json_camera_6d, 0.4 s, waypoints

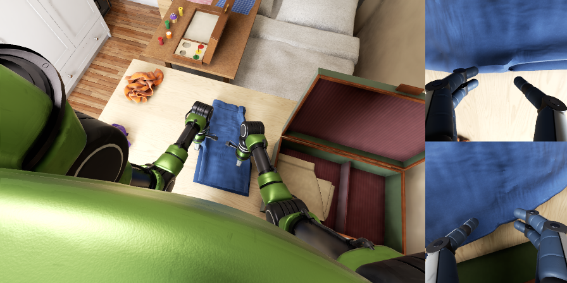R 144 61 992, 8 17 98, 36 -92 13, 58, tips 0 -38 146, 12 37 147, -12 37 147. L -51 -13 1019, 7 17 98, -36 92 -14, 59, tips 0 39 145, 12 -37 147, -12 -37 147. Base. Head 22 69. Camera 1025, 0 -36 -93
{"right": {"position": [0.144, 0.061, 0.992], "rotation": [-0.929, -0.344, 0.136, 0.362, -0.923, 0.134], "gripper": 0.058, "thumb": [0.000, -0.038, 0.146], "index": [0.012, 0.037, 0.147], "middle": [-0.012, 0.037, 0.147]}, "left": {"position": [-0.051, -0.013, 1.019], "rotation": [0.928, 0.348, -0.131, -0.364, 0.921, -0.137], "gripper": 0.059, "thumb": [0.000, 0.039, 0.145], "index": [0.012, -0.037, 0.147], "middle": [-0.012, -0.037, 0.147]}, "base": [0.000, 0.000, 0.000], "head": [0.382, 1.201]}

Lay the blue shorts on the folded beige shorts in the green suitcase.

{"right": {"position": [0.144, 0.062, 0.992], "rotation": [-0.929, -0.344, 0.138, 0.361, -0.923, 0.134], "gripper": 0.059, "thumb": [0.000, -0.038, 0.146], "index": [0.012, 0.037, 0.147], "middle": [-0.012, 0.037, 0.147]}, "left": {"position": [-0.050, -0.013, 1.019], "rotation": [0.928, 0.347, -0.132, -0.364, 0.921, -0.137], "gripper": 0.059, "thumb": [0.000, 0.038, 0.145], "index": [0.012, -0.037, 0.147], "middle": [-0.012, -0.037, 0.147]}, "base": [0.015, -0.058, 0.086], "head": [0.381, 1.201]}
